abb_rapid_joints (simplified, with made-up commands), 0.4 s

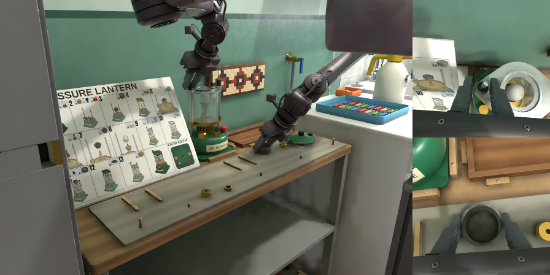R joints 47 38 -105 103 -5 -64 -72, 433 -95 33, 59 -2 -81, -4 -100 0, 56. L joints 71 34 -79 99 -69 -46 -41, 588 95 242, 58 -1 -81, -2 -100 0, 24. Torso joints 835. Base. Camera -243 740 433, 72 -61 -33, -65 -76 0
T_ROB_R: MoveAbsJ [47.5,38.4,-104.5,102.7,-5.0,-64.0,-72.4], v10, fine, tool0;
T_ROB_R: g_MoveTo 56.1;
T_ROB_L: MoveAbsJ [70.8,34.2,-79.0,98.5,-68.8,-45.8,-40.8], v10, fine, tool0;
T_ROB_L: g_MoveTo 24.0;
Set_torso [835.2];
Set_base [0.0,0.0,0.0];

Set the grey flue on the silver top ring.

T_ROB_R: MoveAbsJ [47.3,39.9,-101.9,105.6,-8.1,-65.1,-72.3], v50, fine, tool0;
T_ROB_R: g_MoveTo 52.3;
T_ROB_L: MoveAbsJ [70.8,34.1,-78.8,98.5,-68.8,-45.9,-40.9], v10, fine, tool0;
Set_base [0.0,0.1,0.0];
